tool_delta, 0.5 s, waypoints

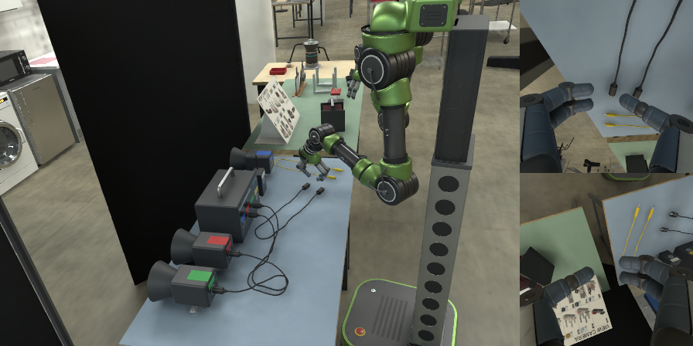R 375 695 1886, -33 93 -13, -34 -25 -91, 32, tips 0 -25 129, 12 24 130, -12 24 130. L 139 855 1436, 14 98 13, -81 3 58, 32, tips 0 25 130, 12 -24 130, -12 -24 130. Base. Camera 983, -5 49 87, 99 10 0

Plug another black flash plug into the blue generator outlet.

R500502500500500500501t500500500i500500500m500500499 L501500500500500500499t500500500i500500500m500500500 B506438469
